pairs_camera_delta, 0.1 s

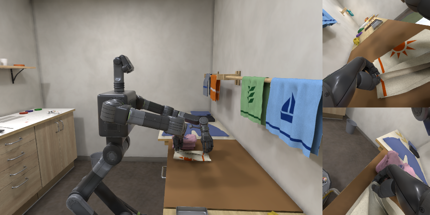R 111 308 1432, 1 98 18, -12 -17 98, 0, tips 16 42 123, 21 57 126, 4 56 125, -12 49 121, -28 53 109. L 310 314 1383, 1 100 3, 2 -3 100, 0, tips 16 -43 122, 20 -58 125, 4 -56 124, -12 -52 122, -28 -54 110. Base. Camera 1390, -1 -98 -18

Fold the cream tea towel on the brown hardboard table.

R: position x=+0 y=+0 z=-1 rotation rx=+0.9 ry=-0.1 rz=+0.5 thumb thumb_x=+0 thumb_y=+5 thumb_z=-2 index index_x=+0 index_y=-6 index_z=-3 middle middle_x=+0 middle_y=-1 middle_z=-1 ring ring_x=+0 ring_y=+4 ring_z=+0 little little_x=+0 little_y=+3 little_z=+0 | L: position x=+1 y=+1 z=+1 rotation rx=+0.7 ry=+0.0 rz=+0.0 thumb thumb_x=-1 thumb_y=-6 thumb_z=-2 index index_x=+0 index_y=+7 index_z=-2 middle middle_x=+0 middle_y=+1 middle_z=-1 ring ring_x=+0 ring_y=-3 ring_z=+0 little little_x=+0 little_y=-3 little_z=+0 | base forward=+0 left=+0 turn_left=+0.0
